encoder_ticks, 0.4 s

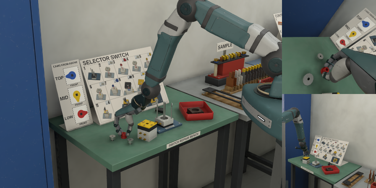R joints 39 59 102 -18 0, 516 -349 24, 0 0 -100, 78 -63 0, 16, tips 15 31 124, 24 61 125, 7 63 125. Torso joints 778. Base. Camera 698 1120 757, -16 -92 -36, -99 17 0
2491,2716,3213,1841,2050,16,15,31,124,24,61,125,7,63,125,778,0,0,2048

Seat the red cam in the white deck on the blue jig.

2491,2716,3213,1842,2050,0,15,38,122,23,56,125,7,58,125,778,0,0,2048
